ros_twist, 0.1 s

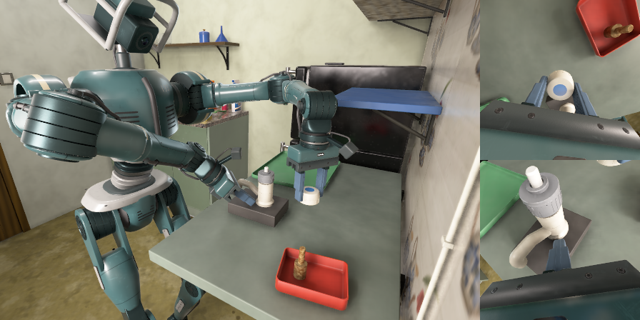R 385 121 950, 44 58 -68, 80 -60 1, 0. L 542 148 1016, 1 0 -100, -47 -88 -1, 47. Base. Camera 756 -373 1308, -59 72 -36, 77 64 0

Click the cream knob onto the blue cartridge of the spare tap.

right_twist: {linear: {x: 0.000, y: 0.000, z: 0.000}, angular: {x: 0.00, y: 0.00, z: 0.00}}
right_gripper: {position: 0.000}
left_twist: {linear: {x: -0.152, y: 0.011, z: 0.176}, angular: {x: 0.00, y: 0.00, z: 0.00}}
left_gripper: {position: 0.038}
cmd_vel: {linear: {x: 0.000, y: 0.000}, angular: {z: 0.00}}
